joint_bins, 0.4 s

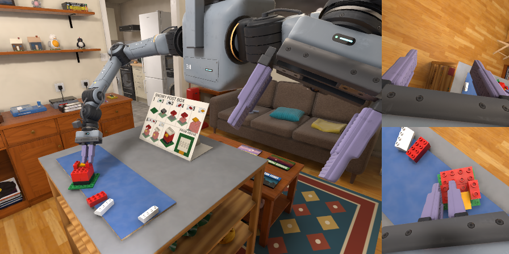R joints 79 58 -118 98 -19 7 -117, 499 -216 103, 27 57 -77, 90 -43 -1, 14. L joints 77 125 -56 130 -65 15 -44, 325 531 452, 59 -3 -80, 38 -87 32, 94. Torso joints 748. Base. Camera 508 658 551, -46 -80 -38, -86 51 -2

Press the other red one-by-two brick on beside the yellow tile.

124 126 127 126 130 125 126 0 128 128 128 128 128 128 128 255 128 128 128 128
